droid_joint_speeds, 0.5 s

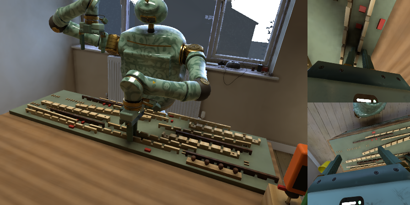R joints 133 56 -72 129 -105 141 -152, 346 -224 1063, 0 0 -100, 0 100 0, 110. L joints 87 22 -66 77 113 -127 5, 613 139 813, 0 0 -100, 100 2 0, 22. Torso joints 186. Base. Camera 1196 416 1231, -87 -30 -39, -36 93 8

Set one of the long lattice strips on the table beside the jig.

[0.00, 0.00, 0.00, 0.00, 0.00, 0.00, 0.00, 0.00, 0.00, 0.00, 0.00, -0.01, 0.00, 0.00, 0.00, 1.00, 0.000, 0.000, 0.000, 0.000]
